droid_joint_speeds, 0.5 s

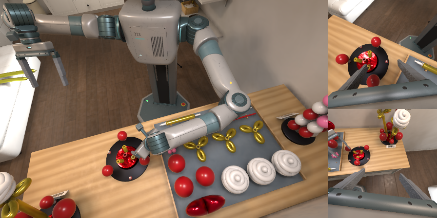R joints 125 78 -88 133 -81 91 -134, 474 -378 396, 49 9 -87, 17 -98 0, 128. L joints 79 28 -83 88 107 -75 -61, 601 19 128, -23 -46 -86, -89 45 -1, 112. Torso joints 682. Base. Camera 832 218 882, -51 -13 -85, -16 99 -6

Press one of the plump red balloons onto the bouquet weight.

[0.00, 0.00, 0.00, 0.00, 0.00, 0.00, 0.00, 0.00, 0.03, 0.19, 0.08, -0.38, 0.15, -0.37, -0.65, 0.12, -0.001, 0.000, 0.000, 0.000]
